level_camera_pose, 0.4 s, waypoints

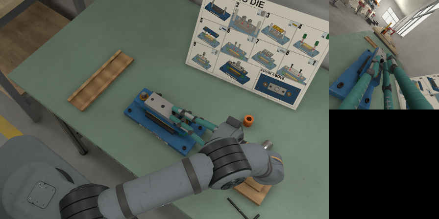R 3 840 448, -78 10 62, -8 -99 6, 23. Camera 970, -4 88 48, 100 4 0
R501710362422510562492401506023

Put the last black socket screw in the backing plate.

R501702365417527548470405501023
